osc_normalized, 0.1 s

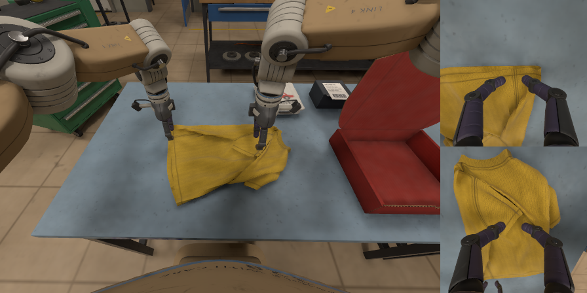R 439 -115 87, 0 -1 -100, -100 1 0, 28, tips 0 -23 146, 0 22 146. L 520 177 36, 0 0 -100, 99 16 0, 28, tips 0 23 146, 0 -22 146. Base. Head 0 52. Camera 106 0 484, 61 0 -79, 0 -100 0

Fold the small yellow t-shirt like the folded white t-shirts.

[0.000, 0.000, 0.000, 0.000, 0.000, 0.000, 0.55, 0.000, 0.000, 0.000, 0.000, 0.000, 0.000, -0.002, 0.000, -0.026, 0.001, 0.003, 0.012, 0.55, 0.000, 0.000, 0.000, 0.000, 0.000, 0.000, 0.000, 0.000, 0.000, 0.000, 0.000]
